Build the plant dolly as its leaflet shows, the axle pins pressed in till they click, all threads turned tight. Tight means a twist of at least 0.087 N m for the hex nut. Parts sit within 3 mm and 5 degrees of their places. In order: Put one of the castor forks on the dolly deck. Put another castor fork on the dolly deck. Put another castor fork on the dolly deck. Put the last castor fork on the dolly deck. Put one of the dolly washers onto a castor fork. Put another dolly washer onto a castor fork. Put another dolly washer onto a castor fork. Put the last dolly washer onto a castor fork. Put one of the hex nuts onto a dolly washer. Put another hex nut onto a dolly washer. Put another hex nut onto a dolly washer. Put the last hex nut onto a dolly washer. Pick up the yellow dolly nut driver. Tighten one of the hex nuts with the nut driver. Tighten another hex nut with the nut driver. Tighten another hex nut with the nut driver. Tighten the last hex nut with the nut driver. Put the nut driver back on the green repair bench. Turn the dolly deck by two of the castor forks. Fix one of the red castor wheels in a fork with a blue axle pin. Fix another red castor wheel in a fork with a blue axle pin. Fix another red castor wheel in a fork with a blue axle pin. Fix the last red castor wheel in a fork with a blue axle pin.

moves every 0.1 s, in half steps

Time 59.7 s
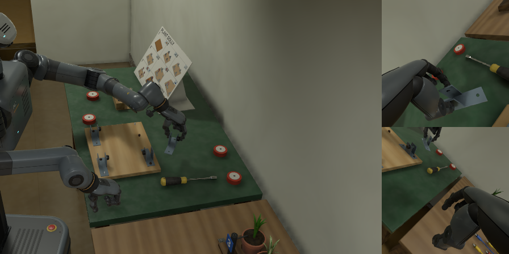C536 R456774509500600500585500552037t517509623i527583625m506544575r487540566e351711474 L507777616502600500400502506020t514478623i526429625m506455563r486458557e417754675

L460466528499570499500
L452476534500572500500t511459483r500499500
L443486536500574500500
L440494539500574500500
L437498542499574501500
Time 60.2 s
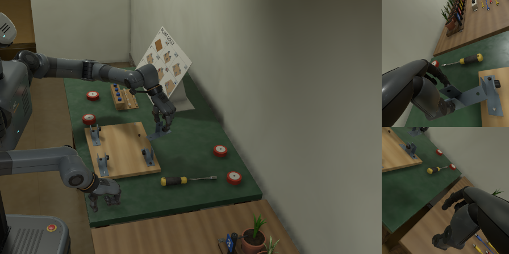C536 R456774509500600500585500552037t517509623i527583625m506544575r487540566e351711474 L495773624503600498421504562020t516479623i526429625m506455563r486457556e408754693

L437498542499574501500
L437500542499574501500
L437500542499574501500
L437500542499572501500
L437500542500572503500
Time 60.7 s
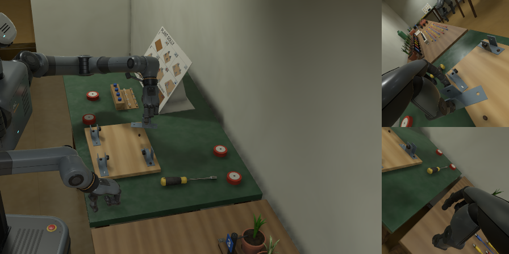C536 R456774509500600500585500552037t517509623i527583625m506544575r487540566e351711474 L477773636502600495484505599020t516479623i526429625m506455563r486457556e401754702

L439502541499574504500
L443508536499574504500
L449516534500574503500
L453526529500574503500e513486493
L460536525501574504500e514468497
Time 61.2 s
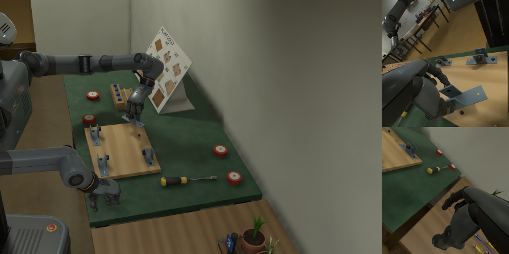C536 R456774509500600500585500552037t517509623i527583625m506544575r487540566e351711474 L464776645498600494544506589020t516479623i526429625m506455563r486457556e401752702

L470542521501568504500e516462496
L476544515500562503500e518462493
L484536510500546503500e517468492
L491526506501530501500e514476492
L497512503500516500500
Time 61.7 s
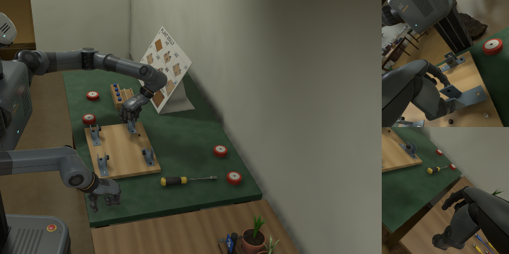C536 R456774509500600500585500552037t517509623i527583625m506544575r487540566e351711474 L458787649494600497582507556020t516479623i526429625m506455563r486457556e405744700

L499502501
hold
hold
L517504506500502500500e511490489
L534506509500506500500e526478475
L538510507500506500500e526476472
